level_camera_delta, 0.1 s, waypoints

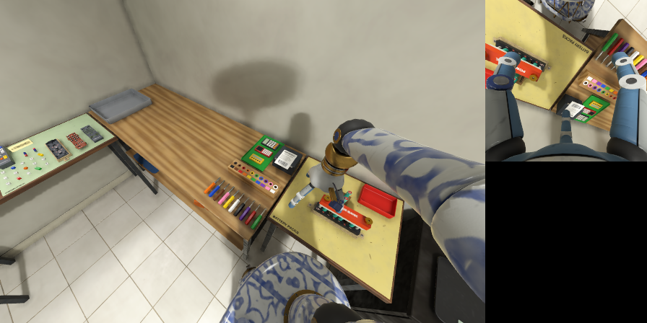R 230 477 250, 0 100 0, -80 0 59, 142, tips 0 -82 147, 71 41 147, -71 41 147. Base. Camera 1504, 0 77 63, 100 0 0

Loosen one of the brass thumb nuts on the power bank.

R505497499500509500500 B500501500
